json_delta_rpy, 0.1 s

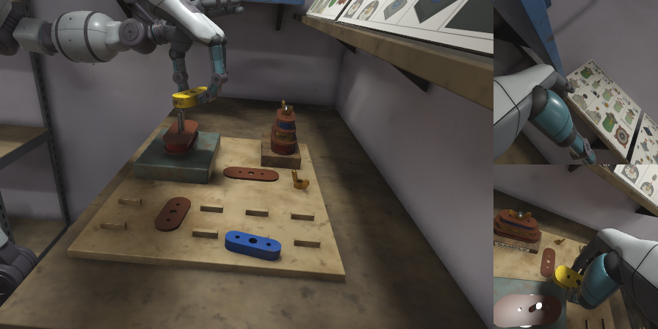R 537 102 195, -4 1 -100, 93 -38 -4, 30, tips 21 31 153, 29 81 154, 6 81 154. L 534 388 321, 73 -68 8, -62 -71 -34, 119, tips 21 13 152, 30 -130 154, 6 -130 154. Camera 651 -528 350, -1 90 -43, 100 5 7

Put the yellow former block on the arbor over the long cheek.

{"right": {"position": {"x": -5.6, "y": 10.5, "z": 0.3}, "rotation": {"roll": 0.1, "pitch": -0.1, "yaw": 3.9}, "grip": 0.13}}
